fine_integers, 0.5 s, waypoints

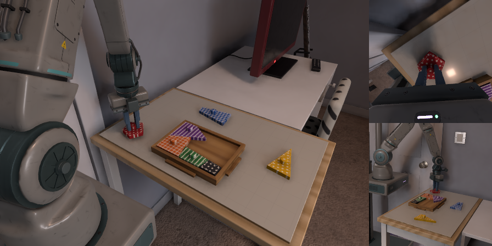R 431 150 38, 0 0 -100, 85 -53 0, 18. Camera -45 -314 501, 71 40 -58, 49 -87 0
43129,15042,3751,-27480,-15221,-71,1825

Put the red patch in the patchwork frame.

43697,9754,8139,-30518,-7310,3,1235
